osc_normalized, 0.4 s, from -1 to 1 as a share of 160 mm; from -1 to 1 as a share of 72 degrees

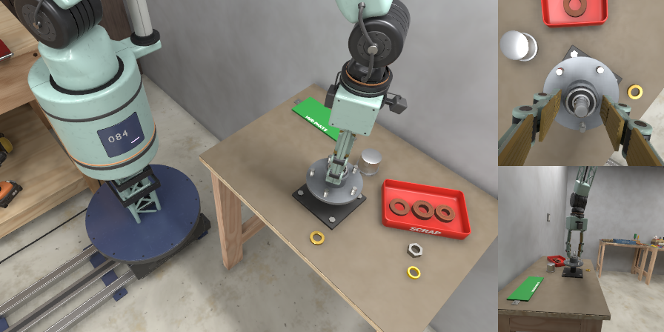R 674 313 143, 0 0 -100, 45 -90 0, 64. Base. Camera 947 -194 805, -48 40 -78, 65 76 0

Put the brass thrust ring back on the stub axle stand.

[0.002, -0.002, 0.230, 0.000, -0.001, 0.010, 0.27, 0.000, 0.000, 0.000]
